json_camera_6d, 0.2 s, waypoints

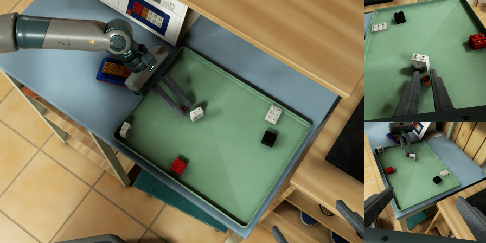R 248 194 879, -27 -44 86, 93 -35 11, 128. L 3 -37 1199, 60 64 48, -59 76 -27, 21. Camera 1140, -2 -35 -94
{"right": {"position": [0.248, 0.194, 0.879], "rotation": [-0.246, -0.828, -0.504, 0.931, -0.346, 0.113], "gripper": 0.128}, "left": {"position": [0.003, -0.037, 1.199], "rotation": [0.541, 0.116, -0.833, -0.586, 0.763, -0.275], "gripper": 0.021}}

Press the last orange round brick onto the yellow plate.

{"right": {"position": [0.248, 0.194, 0.880], "rotation": [-0.247, -0.828, -0.503, 0.931, -0.346, 0.113], "gripper": 0.128}, "left": {"position": [0.003, -0.037, 1.199], "rotation": [0.542, 0.116, -0.832, -0.586, 0.762, -0.275], "gripper": 0.000}}
